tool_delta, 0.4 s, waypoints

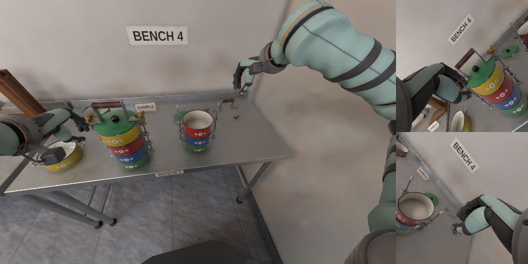R 137 195 388, -6 98 17, -29 -18 94, 18, tips 13 24 105, 18 55 105, 4 54 105. L -294 258 240, -4 93 36, 13 36 -92, 15, tips 13 -26 104, 17 -53 106, 4 -53 105. Base. Camera 524, 2 71 70, 100 -3 0

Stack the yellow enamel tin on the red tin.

R500500500500500500501t500500500i500500500m500499500 L359510587499496490501t500500500i500500500m500500500 B500500500
